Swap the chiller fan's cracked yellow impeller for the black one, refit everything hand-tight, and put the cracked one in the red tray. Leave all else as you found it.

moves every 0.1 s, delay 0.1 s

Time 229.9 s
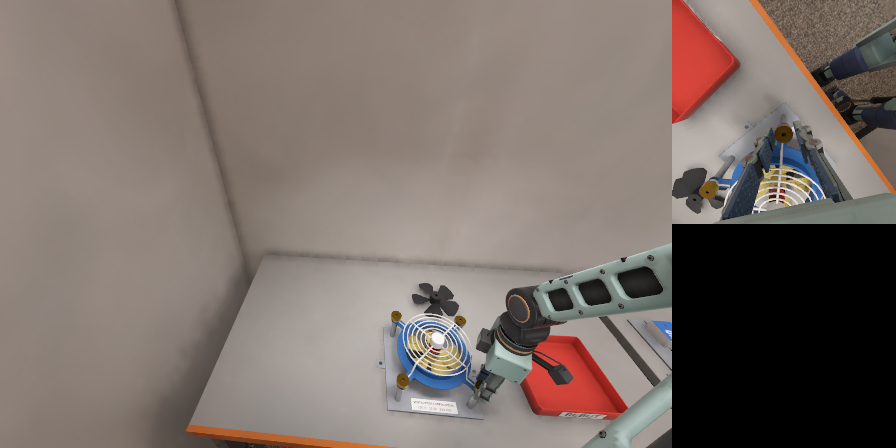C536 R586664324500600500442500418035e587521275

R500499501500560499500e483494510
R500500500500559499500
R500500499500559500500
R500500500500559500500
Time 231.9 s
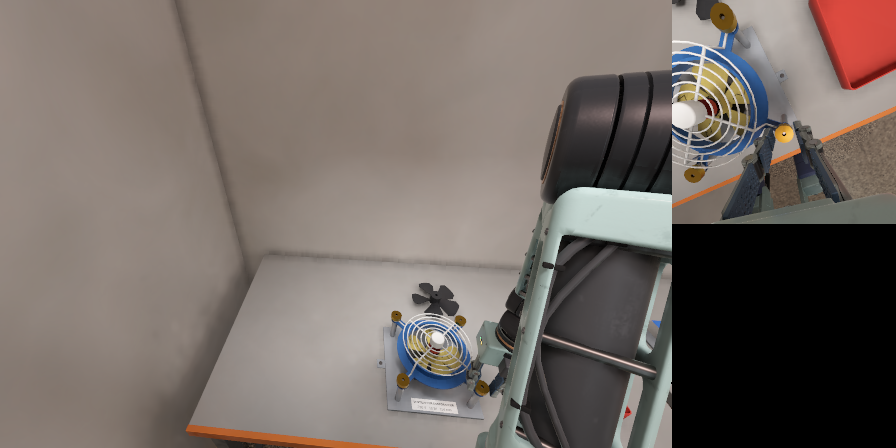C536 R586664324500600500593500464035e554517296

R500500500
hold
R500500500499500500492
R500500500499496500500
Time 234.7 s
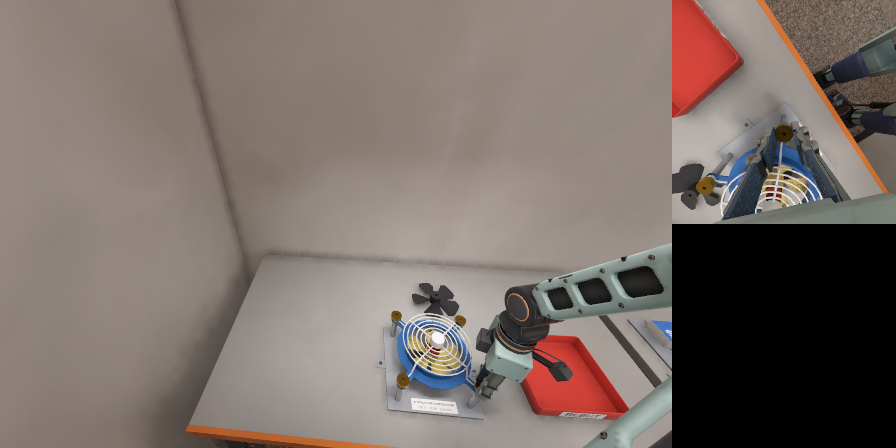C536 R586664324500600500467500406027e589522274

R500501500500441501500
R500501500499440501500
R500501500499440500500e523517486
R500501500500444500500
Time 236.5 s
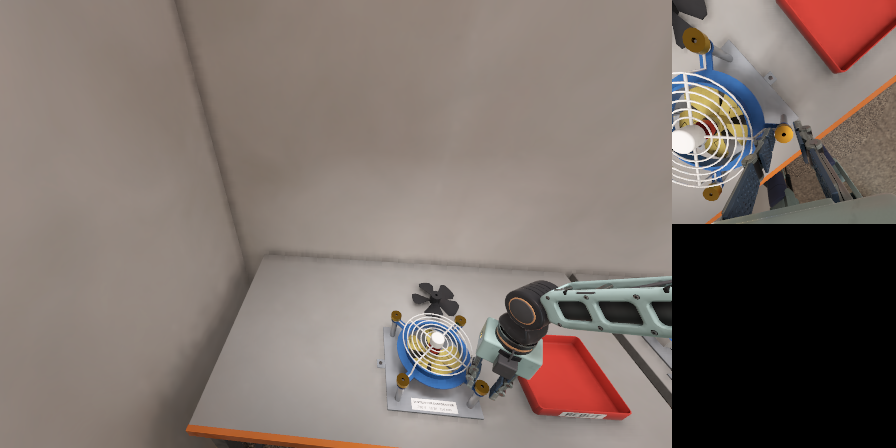C536 R586664324500600500581500441035e602530266

R500499500500560500500e482487511
R501500500500560500500
R500500499500559500500
R500500500500559500500
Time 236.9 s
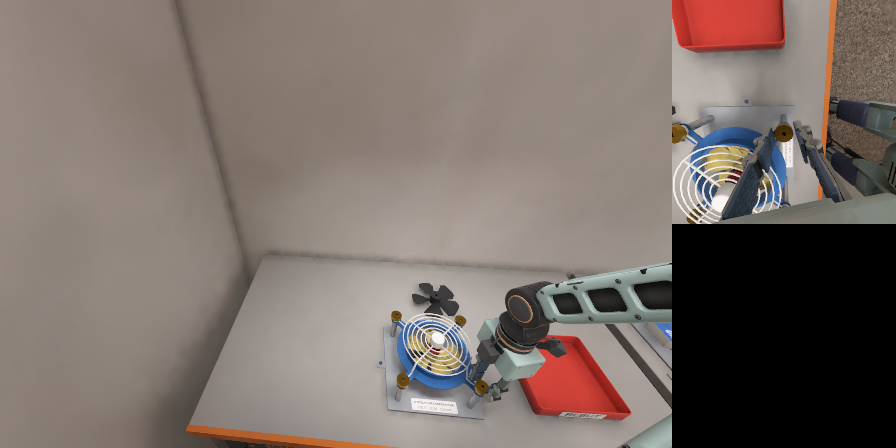C536 R586664324500600500506500400035e594524271

R500500500500560500500
R500500500500559500500
R500500500499560500500e483493512
R500500500499559499500
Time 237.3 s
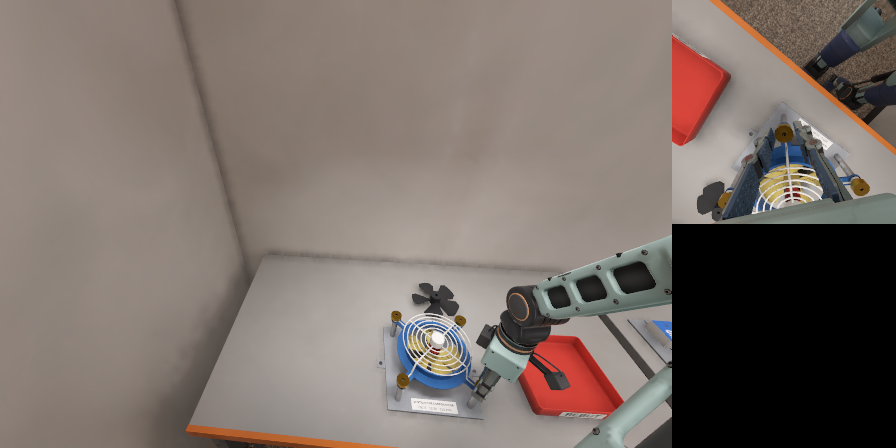C536 R586664324500600500426500433035e585520276

R500500500500559499500
R499499500500559500500
R500499500500560500500e487497508
R501500500500560500500
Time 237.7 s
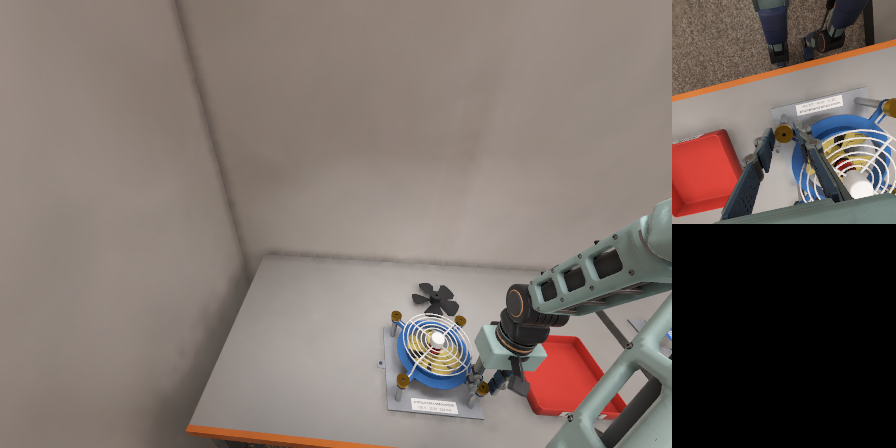C536 R586664324500600500401500516035e577517281

R500501500500560500500
R499500500500559499500
R500500500500559499500
R500500500500560500500
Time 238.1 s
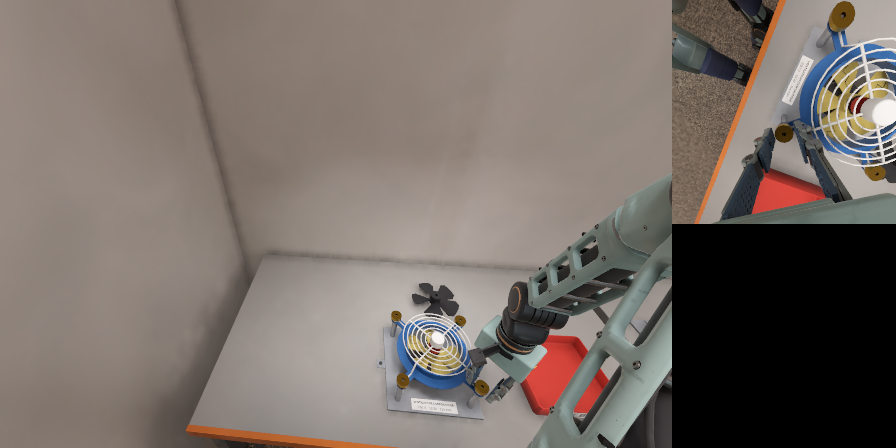C536 R586664324500600500451500587035e571516285

R500500500500560500500
R500500500500560500500e488500508
R500500500500559500500
R500500500500559500500
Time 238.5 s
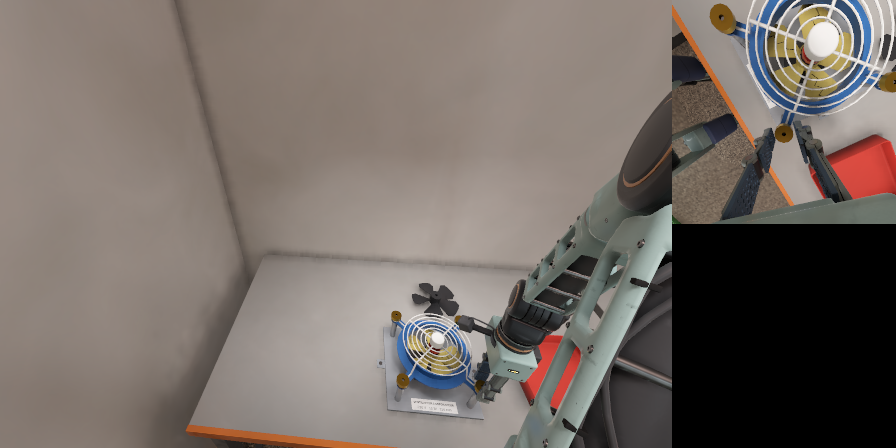C536 R586664324500600500538500593035e565516289

R500500500499559499500
R500500500499559499500
R500500500500560499500e487501508
R500500499500560500500
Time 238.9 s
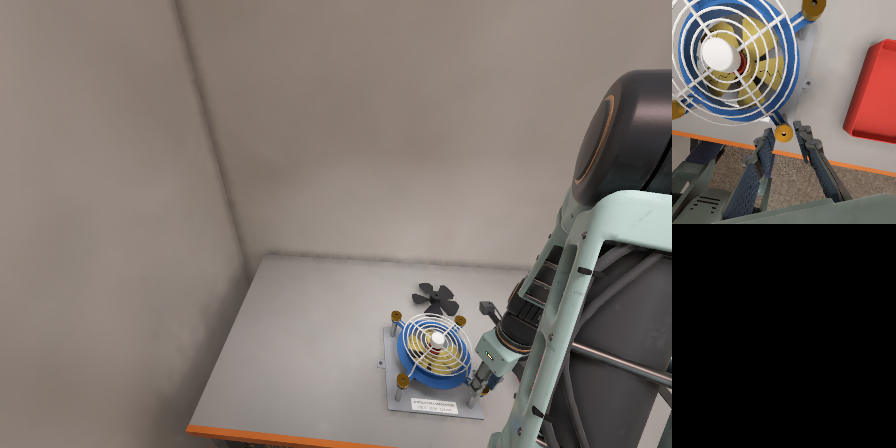C536 R586664324500600500596500529035e558516294

R500500499500556500485
R500500501500534499500
R500500500500512499500
hold
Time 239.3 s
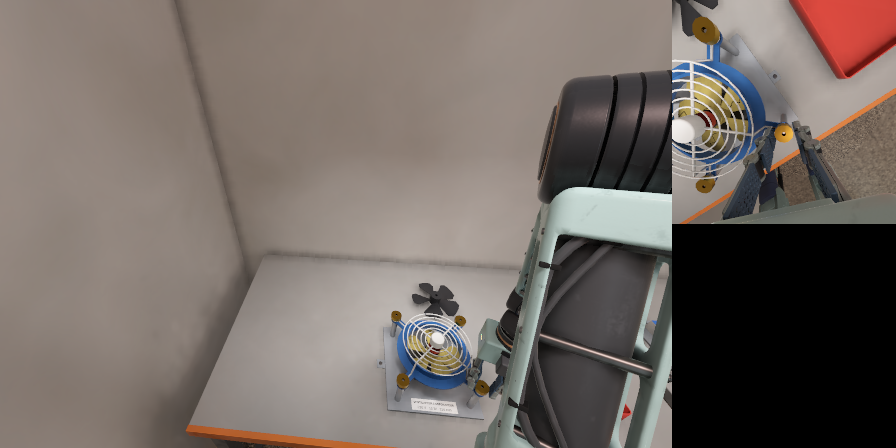C536 R586664324500600500590500456028e553517296

hold
R500500500500499500492
R500500500500495500500
R500500500500475500500
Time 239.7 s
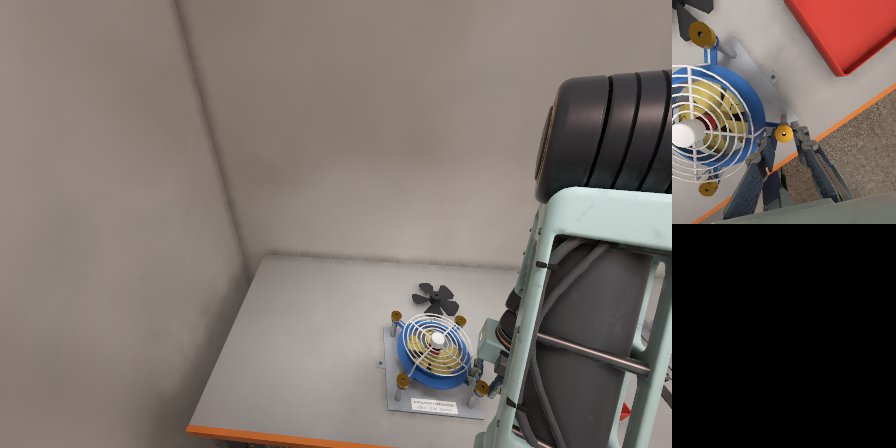C536 R586664324500600500589500454027e553517296

R500500500500453500500
R500500500500442501500
R500500500500441501500
R500500500500440501500
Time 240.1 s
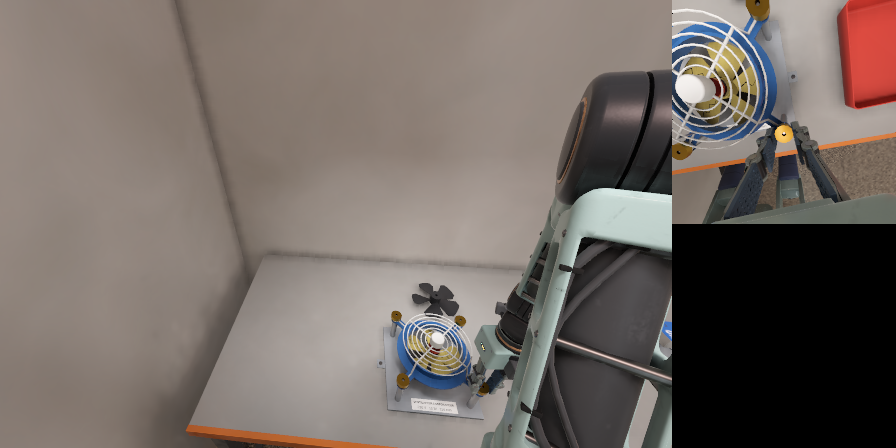C536 R586664324500600500599500511027e557516294

R500500500499440501500e517499490
R500500500499441501500
R500500500500441501500
R500500500500440501500
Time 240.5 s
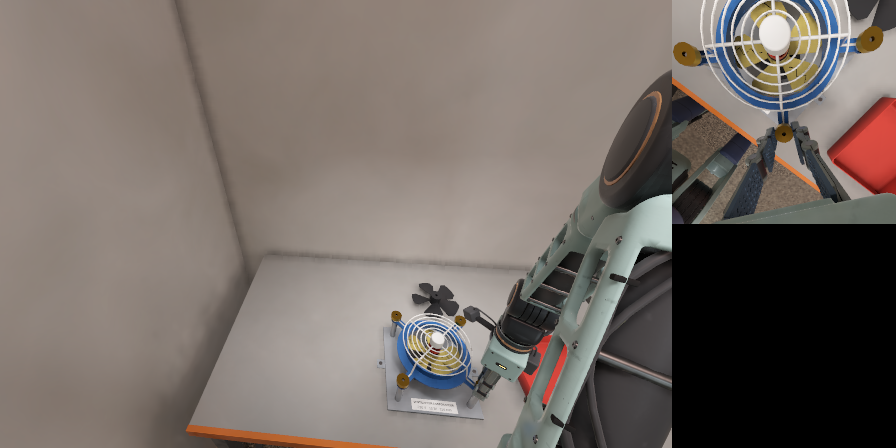C536 R586664324501600500553500585027e563516290

R500500500499440501500
R500500500499441501500
R500500500499440501500
R500500500499440501500e518503489
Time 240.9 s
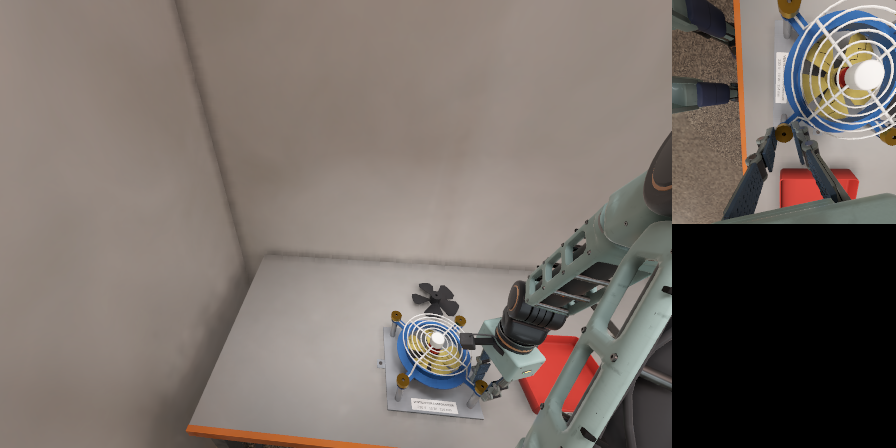C536 R586664324500600500467500594027e569516286

R500500500500441500500
R500500500500440500500
R500500500500440500500
R500500500500441501500
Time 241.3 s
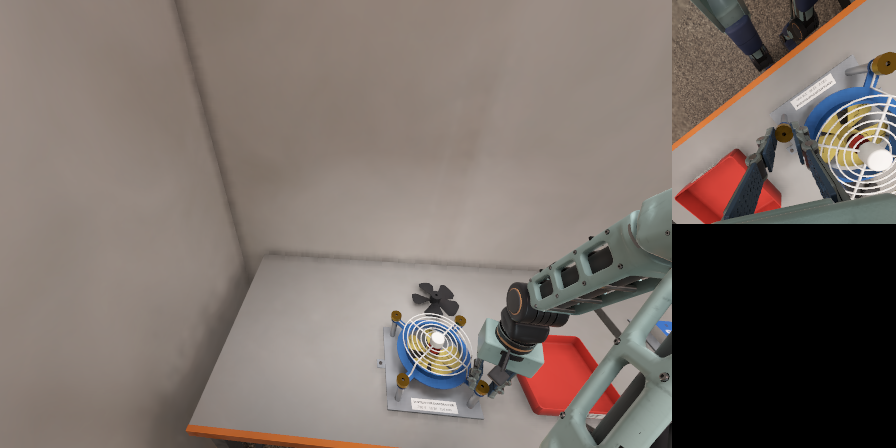C536 R586664324500600500405500532027e576517282

R500500500499441501500e520506489
R500500500500440500500
R500500500500440501500
R500500500500441501500
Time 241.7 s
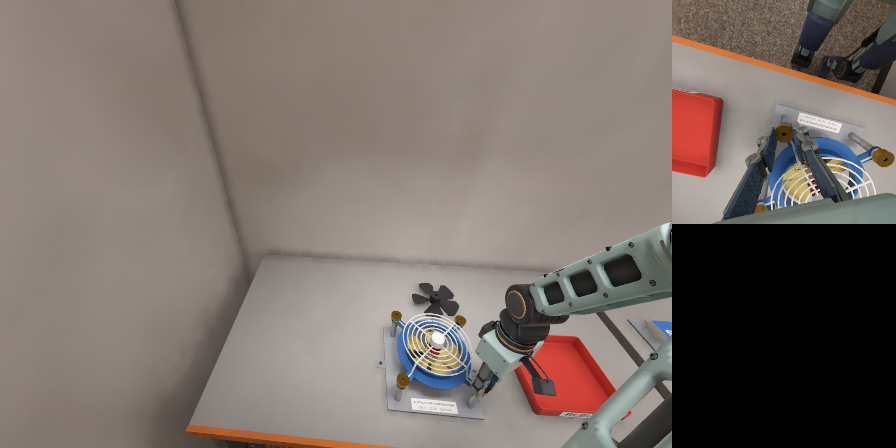C536 R586664324501600500416500446027e583519277

R500500500500440501500e522510487
R500500500500441501500
R500500500500441501500
R500500500499441501500e523515486
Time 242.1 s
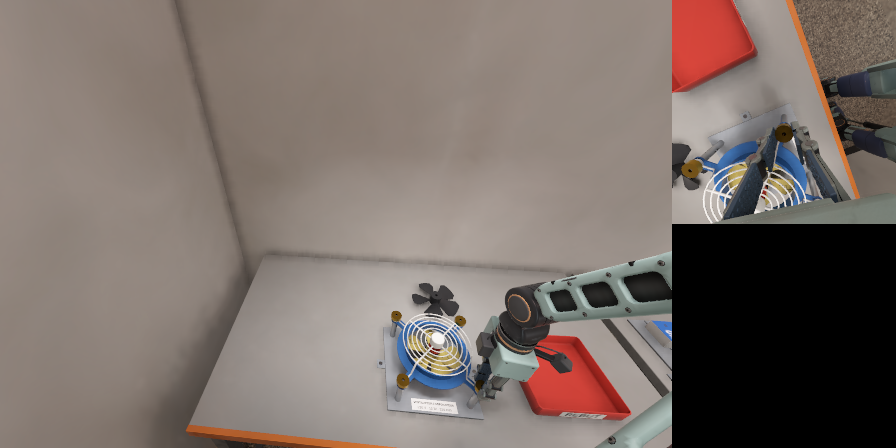C536 R586664324500600500490500401027e592523272

R500500500499441500500
R500500500500440500500
R500500500500445501500e520516488
R500500500500465500500
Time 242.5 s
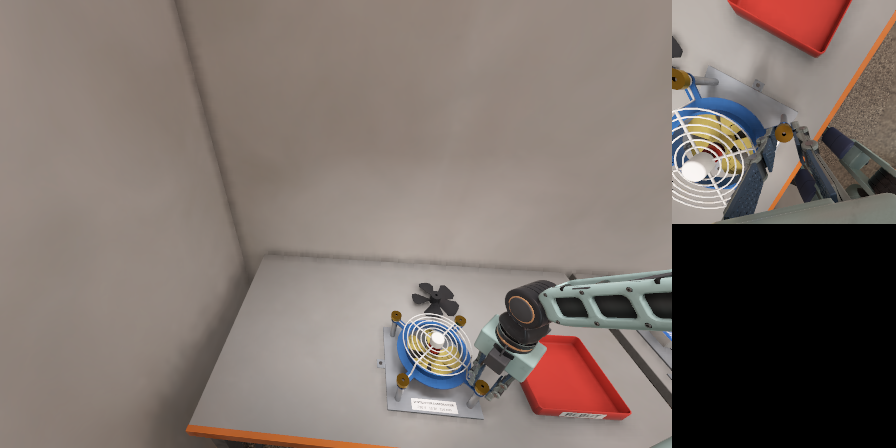C536 R586663324500600500571500430027e601528266

R500500500500487500500
hold
hold
R500500500500500500510
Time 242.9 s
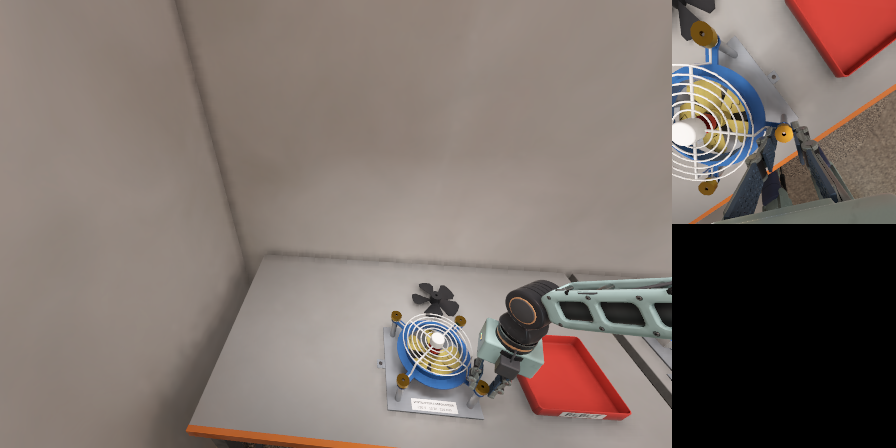C536 R586664324500600500589500455027e604531265

R500500500500500500508
hold
hold
R499501500500505500500
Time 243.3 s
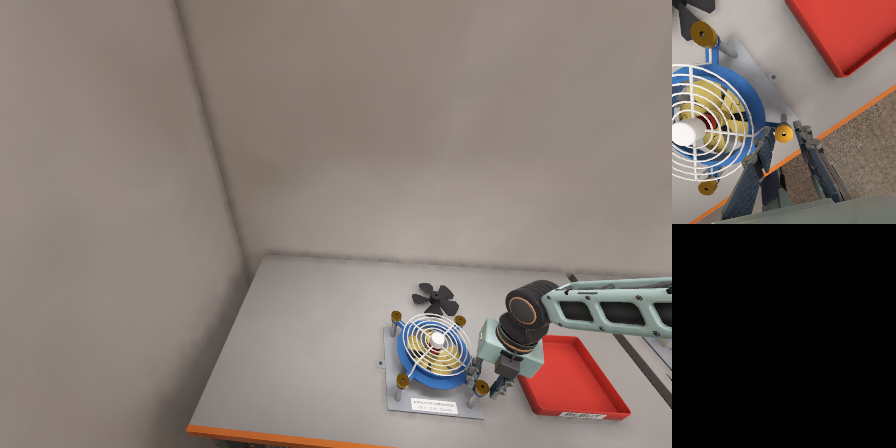C536 R586664324500600500589500455035e604531265

R499501500500525500500
R500500499500547500500e486489508
R500499500500557500500
R500500500500560500500
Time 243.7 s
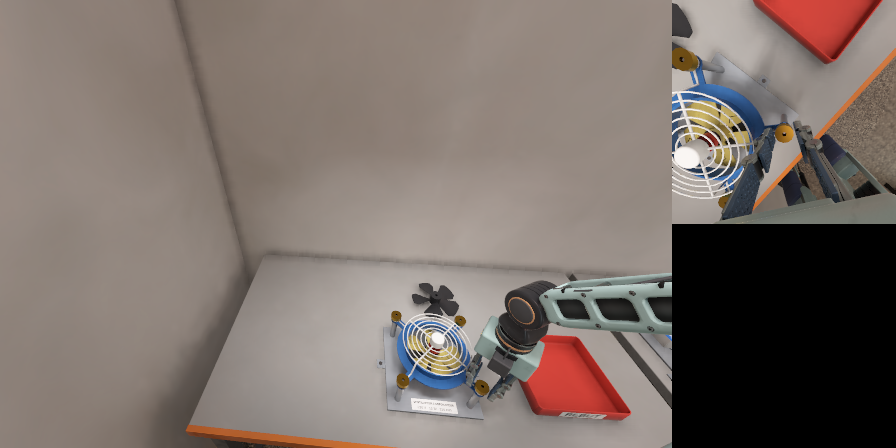C536 R586664324500600500567500426035e601528267

R500500500500560500500
R500500500500560500500
R500499500500559500500e482490512
R500499500499560500500
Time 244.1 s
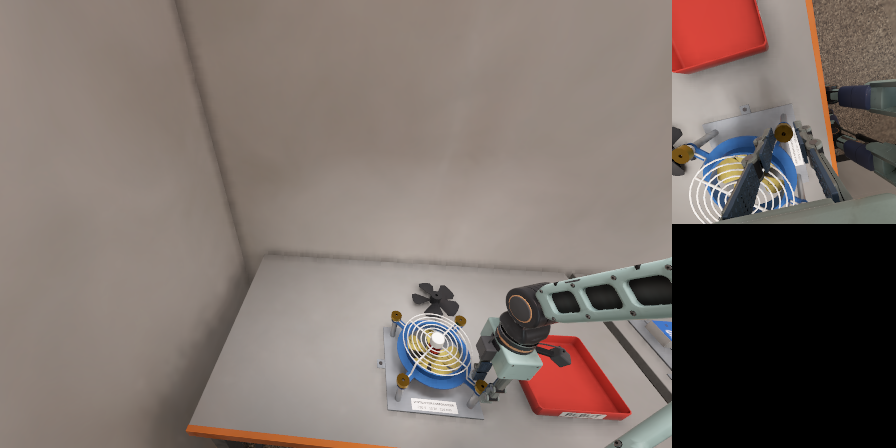C536 R586664324500600500484500401035e591523272

R500500500499560500500
R500500500500560499500
R500500500500560499500
R500500500500559500500e485496509
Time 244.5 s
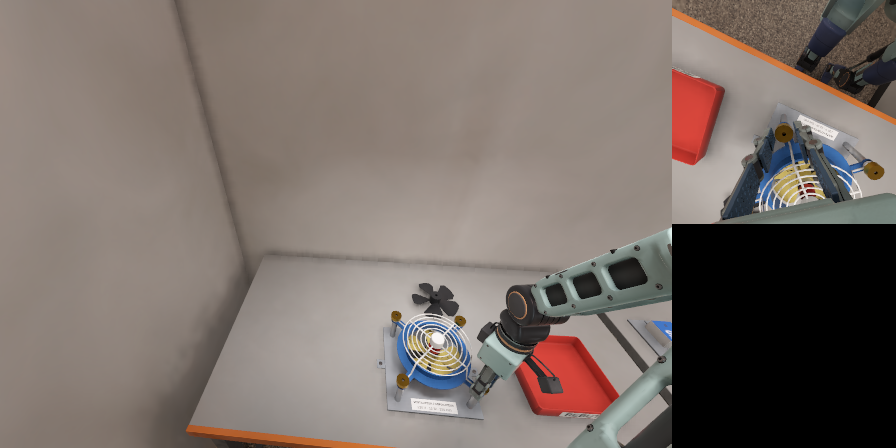C536 R586664324500600500413500451035e583519278

R501500500500559500500
R500500500500560500500
R499500500500560500500
R500500500500559500500
